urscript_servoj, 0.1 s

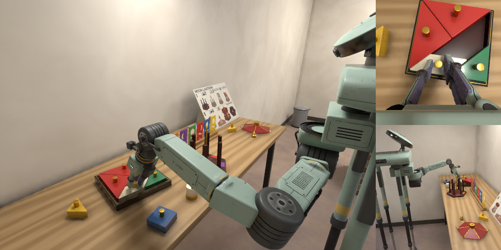R joints -87 89 74 95 90 75 -1, 751 324 67, 50 -7 -86, -13 -99 0, 26. Torso joints 618. Base. Camera 230 751 517, 53 -78 -34, -83 -56 0
servoj([-1.5138, 1.5620, 1.2980, 1.6651, 1.5648, 1.3153, -0.0255])
rq_move(200)
set_torso([0.618])
set_base([0.000, 0.000, 0.0000])

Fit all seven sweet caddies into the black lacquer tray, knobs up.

servoj([-1.5105, 1.5747, 1.2862, 1.6582, 1.5526, 1.3259, -0.0254])
